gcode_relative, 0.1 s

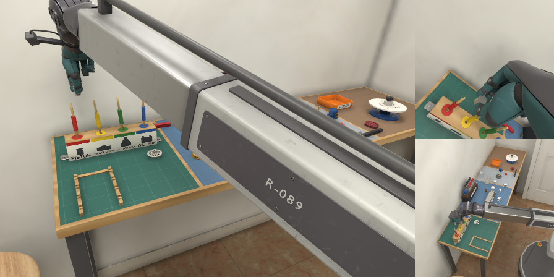R 763 479 204, 0 0 -100, 96 27 0, 7, tips 15 36 121, 24 59 122, 7 57 123, -8 29 64, -17 31 56. Base. Camera -29 282 475, 86 -18 -48, -18 -98 4

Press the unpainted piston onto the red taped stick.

G91 G1 X-0.7 Y4.1 Z-1.7 A0.0 B0.0 C0.0 S0.0
